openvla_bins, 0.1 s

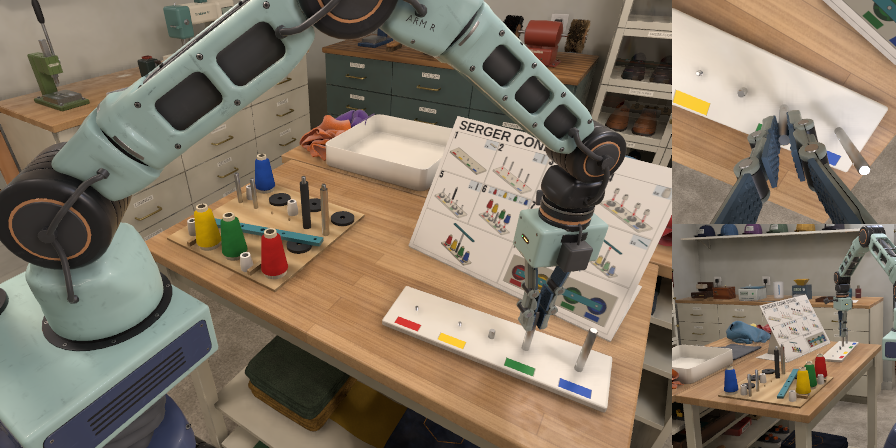R 309 143 696, 3 84 55, 99 -10 11, 11. Base. Camera 597, -3 -84 -54

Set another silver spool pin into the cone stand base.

128 128 128 129 164 152 0 128 128 128
